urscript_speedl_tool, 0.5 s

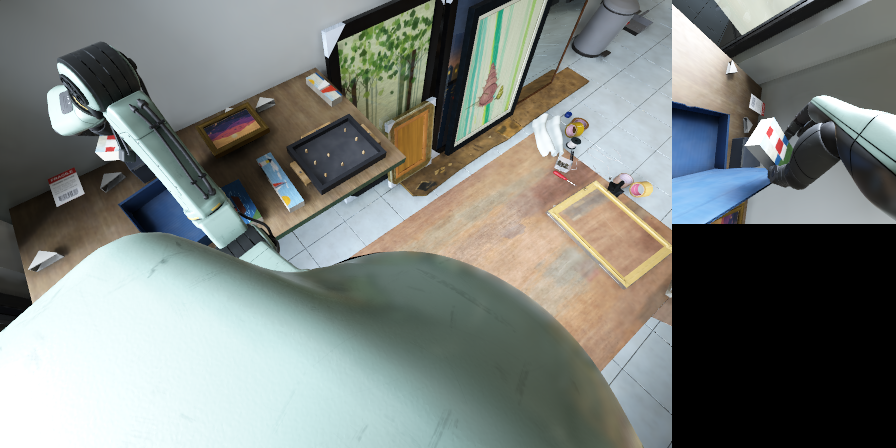R -464 469 442, -11 84 53, -99 -6 -11, 33, tips 19 21 149, 20 91 150, 8 54 76, -13 51 67. Base. Camera 799, 0 90 43, 100 0 0

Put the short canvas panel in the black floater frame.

speedl(in_tool([-0.069, -0.248, 0.026, 0.58, -0.04, 0.98]), a=5)
rq_move(217)
set_thumb([0.000, 0.000, 0.000])
set_index([0.000, 0.000, 0.000])
set_middle([0.000, 0.000, 0.000])
set_ring([0.000, 0.000, 0.000])
set_base([0.000, 0.000, 0.000])
